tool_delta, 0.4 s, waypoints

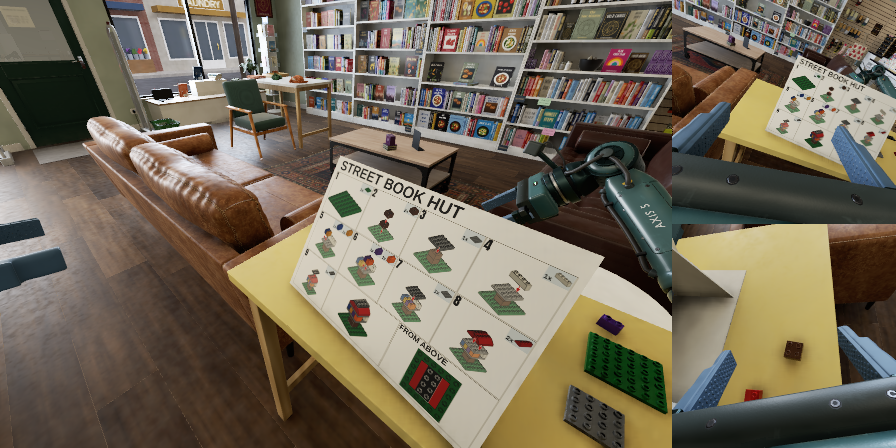R 321 308 496, -62 70 36, 51 0 86, 110. L -298 164 215, 62 18 77, 79 -13 -61, 110. Base. Camera 453, 0 55 84, 100 0 0

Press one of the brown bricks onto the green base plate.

R502501520490502510455 L500500500 B500500500
